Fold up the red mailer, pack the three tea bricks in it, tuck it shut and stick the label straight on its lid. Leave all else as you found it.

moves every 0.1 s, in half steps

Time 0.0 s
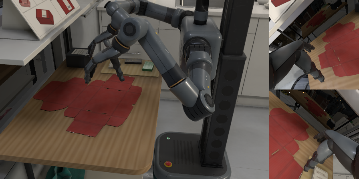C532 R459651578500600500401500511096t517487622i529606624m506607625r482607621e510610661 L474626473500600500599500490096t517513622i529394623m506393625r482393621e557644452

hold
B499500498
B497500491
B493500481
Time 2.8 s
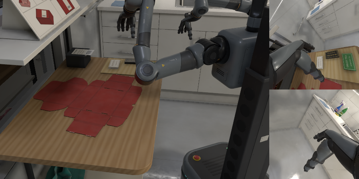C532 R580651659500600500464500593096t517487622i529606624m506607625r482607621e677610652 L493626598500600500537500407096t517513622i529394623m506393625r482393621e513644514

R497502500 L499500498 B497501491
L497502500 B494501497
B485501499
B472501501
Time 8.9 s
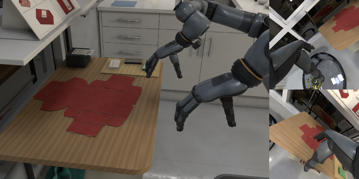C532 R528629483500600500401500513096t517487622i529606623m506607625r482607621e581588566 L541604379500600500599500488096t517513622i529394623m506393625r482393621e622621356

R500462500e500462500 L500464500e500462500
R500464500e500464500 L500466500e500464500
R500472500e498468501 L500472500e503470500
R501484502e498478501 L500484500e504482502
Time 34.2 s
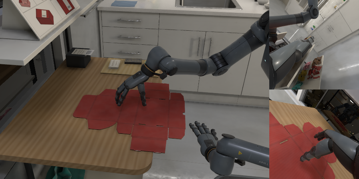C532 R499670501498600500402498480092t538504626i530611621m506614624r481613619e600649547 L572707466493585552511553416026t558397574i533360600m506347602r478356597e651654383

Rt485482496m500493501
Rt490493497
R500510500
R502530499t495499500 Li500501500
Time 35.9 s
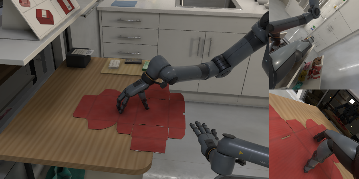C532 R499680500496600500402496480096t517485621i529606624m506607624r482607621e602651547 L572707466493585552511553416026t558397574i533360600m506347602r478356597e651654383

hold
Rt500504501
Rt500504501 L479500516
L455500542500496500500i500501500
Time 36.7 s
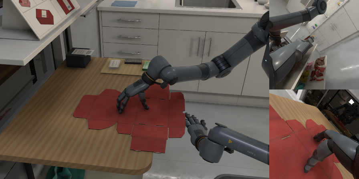C532 R499680500495600500402495480096t517485620i529606624m506606624r482607621e603652547 L563702477491585552514552416026t558397574i533361601m506347602r478357598e642658387

Rm500501501 L482436500490500498500r500499499
R504530502m500502501 L473432497482500497500r500498498e467492487
L462436496475500496500r500498497
Rt501499499 L451444498472500495500r500498497
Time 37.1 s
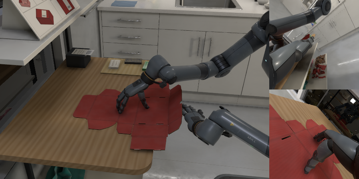C532 R499679500497600500402497480096t515484620i529606624m506607625r482607621e601651546 L558688476493591541516541410026t558397574i533360601m506347602r478358599e635656384

Rt502499499 L443460499472500495500
Rm500501500 L436474500472500495500r499495494
L438492502476498494500r499494493
Rt502498499 L446506502483498496500r499493493
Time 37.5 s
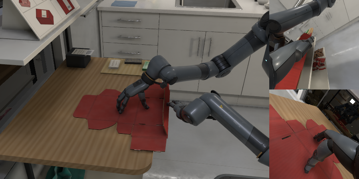C532 R499680500496600500402496479096t516485620i529606624m506608624r482607621e602651547 L547682475496597522516522404026t558397574i533360601m506347602r478357598e617655386

R501530504499500496500 L462518502489498496500r500496496
R501528504t502499500m500499501 L472524501492498497500
Rm500499501 L476526500r500499498
Rm500498501 L479528500r500500499
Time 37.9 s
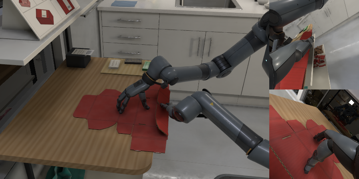C532 R500680500495600499402495479096t516484619i529606624m506609624r482607621e603652547 L542685476496598518515518403026t558397574i533360601m506347602r478352593e612654388

L479528500495496497500
Rm500496501
Rm500494502 L495506497494492490500r500502502
L509484498493490483500
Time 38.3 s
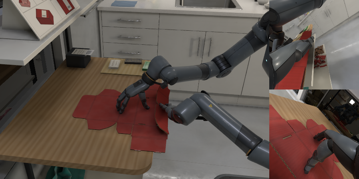C532 R499680500495600500402495479096t516484619i529606624m506611624r482607621e603651547 L541685476495598519515519403026t558397574i533360601m506347602r478352592e612654388

Rt503499500m500493502 L521470497491490481500r500502503
Rm500493502 L536468495494490484500r500503503
Rm500493502 L547476493497490484500r500502501
Rm500493502 L550486493497492484500r500502500e532504491
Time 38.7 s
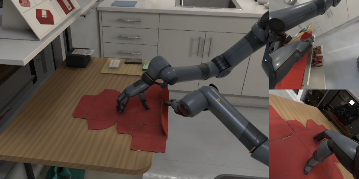C532 R499680500495600499402495479096t516483619i529606624m506610624r482607621e603652547 L548679476503599516521515403026t558397574i533360600m506347602r478355597e614654386

Rm500492502 L545488487498494486500r500500498e530502489
L535482477498494486500r500500497
Rm500491502 L521464457498492483500r500501499
L505444439498490480500r500498497
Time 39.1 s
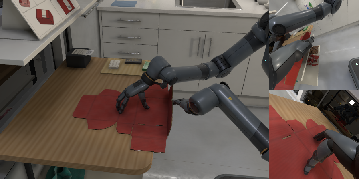C532 R499680500495600499402495479096t516482619i529606624m506609624r482607621e603652547 L558673470513598515529511405026t558397574i533360600m506347602r478357597e620652382

Rm500490502 L498434428499488477500r500499499
L495430425499488477500r500499500
Rm500490502 L495448446498494483500r500499501
L494476476499498490500i500501500r500500502
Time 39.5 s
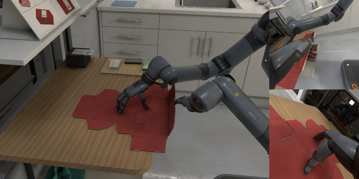C532 R499680500494600499402494479096t516482619i529606624m506609624r482607621e603652547 L559659455525595516537506407026t558397574i533360600m506347602r478355596e620647376

Rm500489502 Li500497496
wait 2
Rm500488503
hold
L496504501i500501500
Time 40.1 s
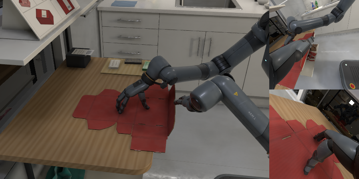C532 R499680500494600499402494479096t516482618i529606624m506609624r482607621e603652547 L558659455527595516537505407026t558397574i533360600m506347602r478356597e620647376

Rm500487503 L493504501i500497496
hold
hold
Rm500487502 L498502501i500497496
Rm500486502 Lt505503501i500499499
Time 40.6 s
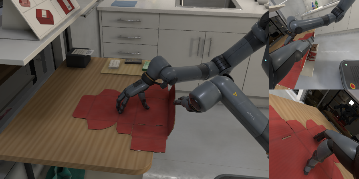C532 R499680500494600499402494479096t517482618i529606624m506609625r482607621e603652547 L558659455527595516537505407026t558397574i533360600m506347602r478356597e619647376

Lt520521513i499508508m500507507r500502503
Lt521549531i498518515m500518515r501512511
Rm500486502 Lt497576544i497528519m500528517r502518515
Lt453589538i498520513m500531515r503525516
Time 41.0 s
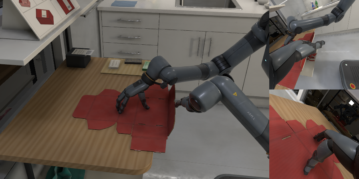C532 R499680500494600499402494479096t517482618i529606624m506608624r482607621e603652547 L558659455527595516537505407054t578442604i531378615m506366616r479367608e619647376

Lt441570518i499512506m500527508r502519511
Rm500485502 Lt456538503i499508504r502515507
Rt502501501 Lt481517497r501511504
Lt493506498
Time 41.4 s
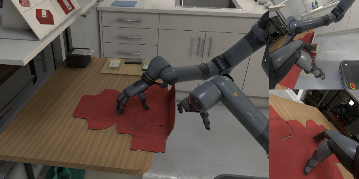C532 R499680500494600499402494479096t517482618i529606624m506608624r482607621e603652547 L558659455527595516537505407096t522509623i529391622m506392624r482388619e619647376

hold
Rm500485502
R505522503t502503501i500499500m500483501r500498500 L488498495502494496500t499498501i500502501m500501501r500502500
R505512503m500482501e495496507 L464494484507484486500t499492503i500505502m500503501
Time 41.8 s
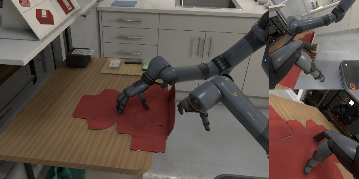C532 R499680500494600499402494479096t516481618i529606624m506608624r482607621e603652547 L558659455527595516538505407096t517513622i529394623m506392624r482393621e619647376

R505500503t501508504i500498501m500494501r500497500e492492512 L445492474510476478500t500497501i500503501m500504500r500503500
R504490502t500513506i500495502m500499501 L442490471513474475500t500492502i500504501m500504500
R511484504500504494500t499514505i499492502m500502500r501492500 L445488471513472475500t500501500i500501500m500500499r500502500
R525484507500512497500t499510503r500497500 L445488471510472475500t500499500m500501500r500502500
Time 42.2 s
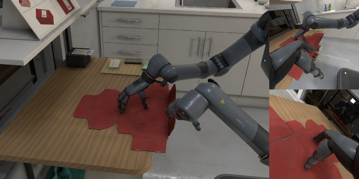C532 R500678500497600500402497480090t517494624i528600625m506602625r482602621e602651549 L546656449539586532556505418089t517505624i528402626m506397625r482397621e615647378

R537490512499518498500t500507502i500496501r500496500 L447490470510474475500t500493501i500501500m500503500r500504500
R542494514499520498500t500495499i500503499m500499500r500500499 L447490470511474477500t500499500i500498499m500504500
R542496514500520497500t500497499i500500499m500495500r500496500 L445492471511472477500t500493501i500498499r500504500
R542496511502520499500t500498499r500497500 L445492471511472477500t500502499i501493498
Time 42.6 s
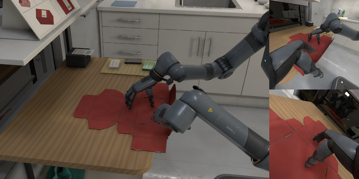C532 R509676503498600499400498494087t517496624i528598625m506601625r483598621e608655550 L534653443547575547572499431083t517502624i528406627m506400624r483401621e610646379

R542496511502518499500t500502499i500498499m500495500r500495500 L448494474511472477500t500500499i500496498m500504500r500503500
R542496511500518497500t500502499i500497500m500495500 L452498476512472474500i500497498
R537500512500518497500t500502500i500496500m500495500r500496500 L453502480510474475500t500498499i500498498m500505500r500503500
R532510509500514497500t500504500i500496500m500496500 L454506484511474477500t500498500
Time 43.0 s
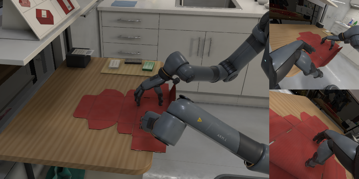C532 R518675506499600500400499508079t517498624i528594625m506594625r483593621e614659550 L523652438548561563584489446081t517502623i528405627m506404624r483404621e605645381

R521518506502510499500t500509501i500495500m500498500 L455508489511472477500t500497500i500503498m500504500r500504500
R510526502t500500499i500499500m500499500 L457510490511472477500t500491501i500499500
R506524500500500506500t500502500i500498500m500498500 L454510493511472477500t500482500i500504501m500505500r500504500
R506510500502500517500t500498500i500501500m500499500 L454512496510472475500t500499500i500504500m500502500
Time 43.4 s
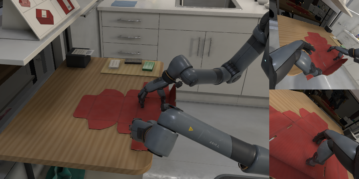C532 R521679506498600500401498513071t517503624i528590625m506592625r483592621e618661550 L513653436544546578590477463068t517492624i528405626m506409624r483408621e602645383

R508510501504500526500t500499500 L454510496510472475500t500503499m500503500r500503500
R508510501504500529500 L451510495511472477500i500501499
R507510499504500529500 L448510495511472477500t499500500i500502499m500503500r500503500
R506512500504500526500t500498500 L448510498511474477500t500499500i500504500
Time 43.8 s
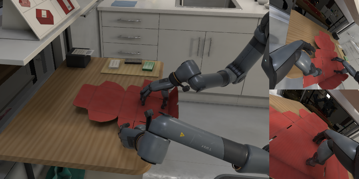C532 R522678506478597503403478513072t517503624i528591625m506592624r483592621e625663553 L502655436533531589590463479067t517494623i528410625m506412624r484411621e598645386

R506512500504498526500e533504522 L442512503513474475500t500497500i500505500m500503500r500504500
R506512500504498526500 L434514510512472474500t500492500
R503514500503500519500 L425520524511474477500t500498500i500501500
R500514500501500510500 L419530542511478479500t500496500i500503500m500502500
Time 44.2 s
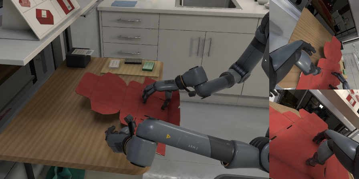C532 R522677506463593505408463512072t517503624i528591625m506591624r483592621e631664556 L490657437521519596586449491058t517489623i527414625m506414624r484415621e590643392

L416538556511482482500t500501500i500502500m500502500r500501500
R497516503 L415540564511484485500t500501500
L433534557509488489500
L465518530
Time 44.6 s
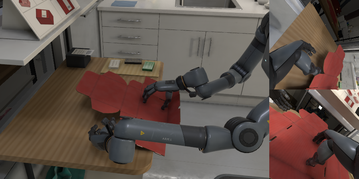C532 R523677506460592504409460512072t516503624i528591625m506591624r483592621e632664556 L471664451511506599579439495057t517489623i527416625m506416624r484416621e576636407

Rt501498500
Rt501498499 L499502498497498500500
hold
hold
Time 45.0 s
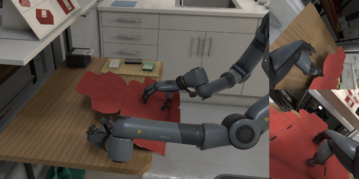C532 R523677506461592504409460512072t516502623i528591625m506592624r483592621e632664556 L470665452510507599579438497057t517490623i527416625m506416624r484416621e576636407

Rt502496500i500501500m500501501r500501500 L500504537t500498500i500501500r500502500
Rt502495500i500502500m500502501r500502500 L505504573t500492500i500504500m500502500r500504500
L509504588t500498500i500501500m500501500
R496516501502500499500t502495500m500503500 L507504584t501490499i500506500m500504500r500503500
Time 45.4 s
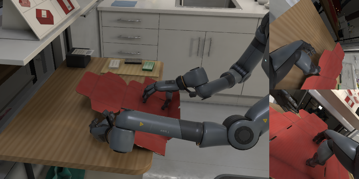C532 R523677506460592504409460512073t517502623i528593625m506592625r483593621e632664556 L472665464509507599579438497051t517485624i527418625m506417625r484419621e578640411

R493516501501500489500t502495500 L507504584t500501500i500502500m500502500
R490518504499500477500t502494500m500503500 L508504578t500496500i500503500m500502500
R490518504496500471500m500503500 L504504550t500504500i500500499m500502500
R490518504496502469500 L500500516501500502500i500500499
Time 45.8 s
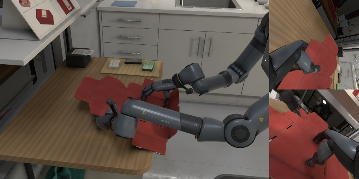C532 R522677506474596503404473512077t518499623i528593625m506594625r483593621e627663554 L474666479509507599579438497045t517483623i526422624m506420625r484420621e579643416

R491518502498502467500t500496500 L501478502502502509500t500503500i500499500
R491518502496500469500i500501500m500502500r500501500 L504454502502506517500t500501500r500502500
R493518504496500469500 L511436501497510524500t500495500i500503501m500501500r501506500
R494518502496500469500 L520426498494514527500t500489499i499507499m500503499
